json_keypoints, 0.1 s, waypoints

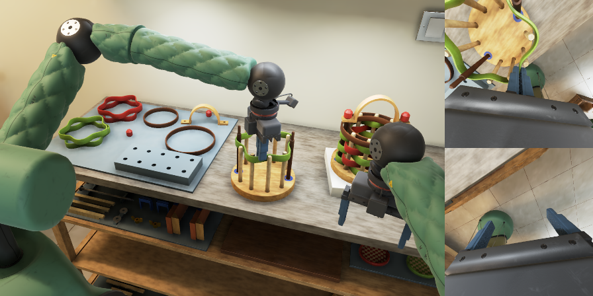R 524 -486 138, 0 0 -100, 0 -100 0, 110. L 632 -176 151, 0 0 -100, -66 -75 -1, 3. Camera -93 -517 718, 70 44 -57, 53 -85 -1
{"right": {"points": [524.3, -486.0, 258.2, 524.1, -421.0, 138.2, 524.0, -551.0, 138.2]}, "left": {"points": [631.2, -176.9, 270.8, 623.9, -185.1, 150.7, 639.1, -167.5, 150.9]}}

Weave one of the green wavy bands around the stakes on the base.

{"right": {"points": [524.1, -485.7, 258.4, 524.0, -420.8, 138.3, 523.9, -550.8, 138.5]}, "left": {"points": [631.1, -175.5, 224.0, 625.1, -182.9, 104.0, 638.2, -167.8, 104.1]}}
